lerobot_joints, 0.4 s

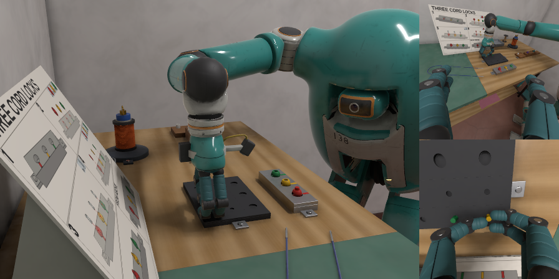R joints 106 41 -63 69 81 -95 -3, 620 -97 10, 0 0 -100, 59 80 0, 2, tips 0 -11 129, 12 10 130, -12 7 130. L joints 42 52 38 117 -69 90 -112, 452 270 216, 36 -87 -33, -91 -41 8, 126, tips 0 75 145, 12 -74 147, -12 -74 147. Torso joints 355. Base. Camera 1120 312 338, -75 -60 -29, -62 78 -2
{"right_j1.pos": 106.5, "right_j2.pos": 40.9, "right_j3.pos": -63.0, "right_j4.pos": 69.1, "right_j5.pos": 81.5, "right_j6.pos": -94.9, "right_j7.pos": -3.3, "right_grip.pos": 2, "right_thumb_x.pos": 0.0, "right_thumb_y.pos": -11.0, "right_thumb_z.pos": 128.7, "right_index_x.pos": 11.5, "right_index_y.pos": 9.7, "right_index_z.pos": 129.9, "right_middle_x.pos": -11.5, "right_middle_y.pos": 6.8, "right_middle_z.pos": 129.9, "left_j1.pos": 41.9, "left_j2.pos": 51.8, "left_j3.pos": 38.2, "left_j4.pos": 117.0, "left_j5.pos": -69.1, "left_j6.pos": 89.6, "left_j7.pos": -112.0, "left_grip.pos": 100, "left_thumb_x.pos": 0.0, "left_thumb_y.pos": 75.2, "left_thumb_z.pos": 145.4, "left_index_x.pos": 11.5, "left_index_y.pos": -74.1, "left_index_z.pos": 146.5, "left_middle_x.pos": -11.5, "left_middle_y.pos": -74.1, "left_middle_z.pos": 146.5, "t1.pos": 355.2, "forward.pos": 0.0, "left.pos": 0.0, "turn_left.pos": 0.0}

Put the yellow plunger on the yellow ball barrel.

{"right_j1.pos": 107.1, "right_j2.pos": 41.2, "right_j3.pos": -63.3, "right_j4.pos": 69.2, "right_j5.pos": 82.1, "right_j6.pos": -95.1, "right_j7.pos": -3.1, "right_grip.pos": 0, "right_thumb_x.pos": 0.0, "right_thumb_y.pos": -10.4, "right_thumb_z.pos": 128.8, "right_index_x.pos": 11.5, "right_index_y.pos": 8.4, "right_index_z.pos": 129.9, "right_middle_x.pos": -11.5, "right_middle_y.pos": 6.5, "right_middle_z.pos": 130.3, "left_j1.pos": 42.0, "left_j2.pos": 51.9, "left_j3.pos": 38.3, "left_j4.pos": 117.0, "left_j5.pos": -69.0, "left_j6.pos": 89.6, "left_j7.pos": -112.0, "left_grip.pos": 100, "left_thumb_x.pos": 0.0, "left_thumb_y.pos": 75.2, "left_thumb_z.pos": 145.4, "left_index_x.pos": 11.5, "left_index_y.pos": -74.1, "left_index_z.pos": 146.5, "left_middle_x.pos": -11.5, "left_middle_y.pos": -74.1, "left_middle_z.pos": 146.5, "t1.pos": 354.8, "forward.pos": 0.0, "left.pos": 0.0, "turn_left.pos": 0.0}
